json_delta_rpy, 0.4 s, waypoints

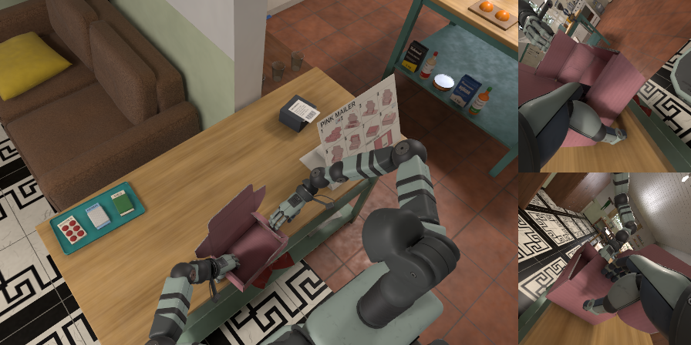R 438 -119 930, -1 38 -93, -5 93 38, 56, tips 13 5 105, 17 72 105, 3 74 105, -10 75 102. L 431 111 834, 1 -1 -100, -9 100 -1, 57, tips 12 -2 104, 17 -77 105, 5 -67 104, -11 -77 102. Base. Camera 47 333 2120, 42 -36 -83, -59 -81 5

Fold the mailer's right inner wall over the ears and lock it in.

{"right": {"position": {"x": -1.7, "y": 33.9, "z": -26.4}, "rotation": {"roll": 0.1, "pitch": 0.1, "yaw": -0.1}, "grip": 0.72, "thumb": {"thumb_x": 0.0, "thumb_y": -0.2, "thumb_z": 0.0}, "index": {"index_x": 1.1, "index_y": 5.5, "index_z": 0.6}, "middle": {"middle_x": 0.0, "middle_y": 0.2, "middle_z": 0.0}, "ring": {"ring_x": -0.2, "ring_y": -0.5, "ring_z": 0.0}}, "left": {"position": {"x": -3.5, "y": 4.7, "z": -11.9}, "rotation": {"roll": 1.9, "pitch": 0.8, "yaw": 0.1}, "grip": 0.75, "thumb": {"thumb_x": 0.1, "thumb_y": -0.1, "thumb_z": 0.0}, "index": {"index_x": 0.9, "index_y": -1.7, "index_z": -0.4}, "middle": {"middle_x": -1.2, "middle_y": -4.9, "middle_z": 1.6}, "ring": {"ring_x": 0.1, "ring_y": -0.7, "ring_z": -0.1}}, "base": {"forward": -0.1, "left": 0.0, "turn_left": 0.0}}
